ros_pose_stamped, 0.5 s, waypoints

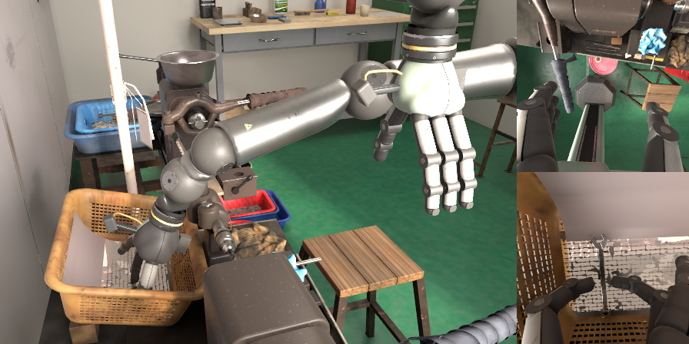R 847 -322 790, 46 -4 -89, -5 -100 2, 21, tips 0 -20 129, 23 100 131, 0 18 130, -23 100 131. L 481 -64 1081, 0 0 -100, 0 -100 0, 126, tips 0 76 145, 23 -74 147, 0 -74 147, -23 -74 147. Camera 832 394 1342, -27 -86 -43, -95 31 -2
right_pose: {position: {x: 0.8474, y: -0.3224, z: 0.7905}, orientation: {x: 0.971, y: -0.019, z: 0.238, w: 0.017}}
right_gripper: {position: 0.0210}
right_thumb: {thumb_x: 0.0000, thumb_y: -0.0202, thumb_z: 0.1285}
right_index: {index_x: 0.0230, index_y: 0.1000, index_z: 0.1309}
right_middle: {middle_x: 0.0000, middle_y: 0.0185, middle_z: 0.1304}
right_ring: {ring_x: -0.0230, ring_y: 0.0998, ring_z: 0.1311}
left_pose: {position: {x: 0.4811, y: -0.0638, z: 1.0807}, orientation: {x: -1.000, y: 0.000, z: 0.001, w: 0.001}}
left_gripper: {position: 0.1261}
left_thumb: {thumb_x: 0.0000, thumb_y: 0.0758, thumb_z: 0.1449}
left_index: {index_x: 0.0230, index_y: -0.0741, index_z: 0.1465}
left_middle: {middle_x: 0.0000, middle_y: -0.0741, middle_z: 0.1465}
left_ring: {ring_x: -0.0230, ring_y: -0.0741, ring_z: 0.1465}

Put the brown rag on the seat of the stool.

right_pose: {position: {x: 0.8444, y: -0.3227, z: 0.8037}, orientation: {x: 0.971, y: -0.019, z: 0.238, w: 0.017}}
right_gripper: {position: 0.0325}
right_thumb: {thumb_x: 0.0000, thumb_y: -0.0277, thumb_z: 0.1287}
right_index: {index_x: 0.0230, index_y: 0.1023, index_z: 0.1295}
right_middle: {middle_x: 0.0000, middle_y: 0.0256, middle_z: 0.1304}
right_ring: {ring_x: -0.0230, ring_y: 0.1018, ring_z: 0.1295}
